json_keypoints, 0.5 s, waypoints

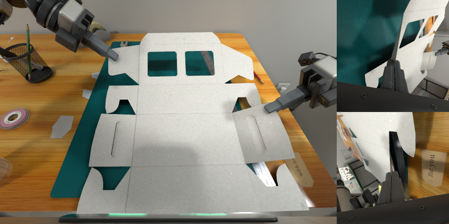R 316 -245 819, -20 78 -59, 10 -59 -80, 0. L 458 149 864, -4 -71 -70, -34 -65 68, 0. Base. Head 0 54. Camera 113 0 1090, 58 0 -81, 0 -100 0
{"right": {"points": [340.2, -338.2, 890.0, 315.4, -238.8, 826.7, 317.5, -250.5, 810.6]}, "left": {"points": [462.4, 234.1, 948.9, 454.2, 142.4, 871.2, 461.0, 155.5, 857.7]}, "base": [0.0, 0.0, 0.000], "head": [-0.001, 0.950]}

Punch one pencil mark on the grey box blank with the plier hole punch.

{"right": {"points": [350.5, -337.9, 874.1, 318.2, -238.9, 813.7, 318.4, -250.8, 797.4]}, "left": {"points": [382.7, 257.4, 926.5, 401.7, 153.2, 869.0, 417.9, 162.2, 861.6]}, "base": [0.1, -0.1, 0.000]}
